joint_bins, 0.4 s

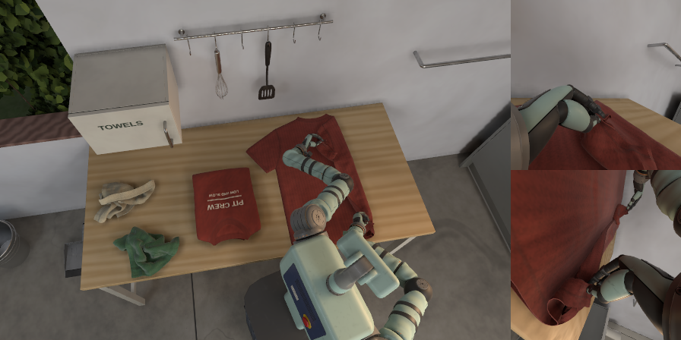R joints 87 -3 -92 91 39 -90 63, 395 215 848, 72 -17 -67, 23 97 0, 0, tips 14 37 103, 17 48 105, 3 44 104. L joints 67 31 136 90 51 -114 -8, 397 654 864, 88 -21 -42, -33 -91 -23, 0, tips 8 -43 100, 18 -43 103, 1 -50 106. Torso joints 222. Base. Camera -257 -79 2335, 18 43 -89, 92 -38 0

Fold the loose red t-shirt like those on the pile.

121 125 129 128 124 120 126 0 128 128 128 128 128 128 128 128 128 123 130 131 125 136 122 132 0 128 128 128 128 128 128 128 128 128 128 128 128 128
